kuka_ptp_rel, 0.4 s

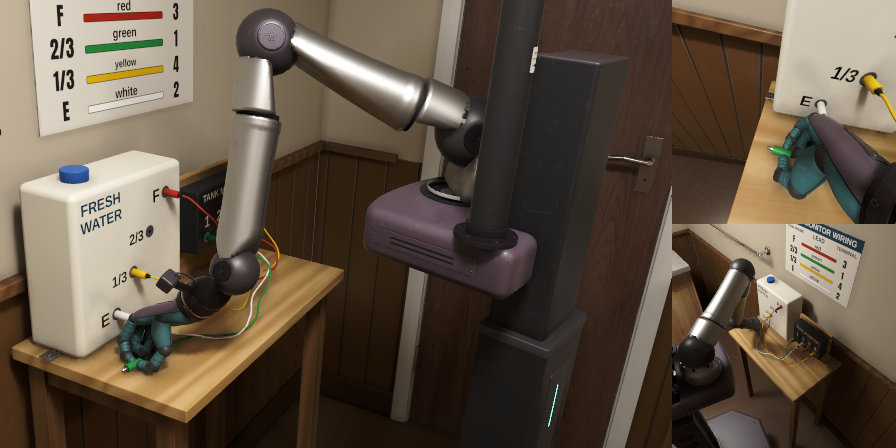R joints -42 70 18 103 35 -45 11, 371 432 796, -1 43 -90, 100 4 0, 0, tips 18 35 106, 19 58 107, 7 43 74, -10 40 66, -22 39 59. Torso joints 775. Base. Camera -423 996 1420, 56 -75 -35, -78 -62 8

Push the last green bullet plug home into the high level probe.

PTP_REL {A1 -5.79, A2 -9.40, A3 2.39, A4 6.09, A5 24.08, A6 -7.41, A7 -4.07}
GRIP(0.5)
SET_thumb({thumb_x 0.7, thumb_y 4.0, thumb_z -1.6})
SET_index({index_x 0.4, index_y -3.5, index_z -1.0})
SET_middle({middle_x 0.1, middle_y 0.1, middle_z -2.7})
SET_ring({ring_x 0.0, ring_y 0.0, ring_z -2.6})
SET_little({little_x 1.0, little_y 1.0, little_z -3.3})
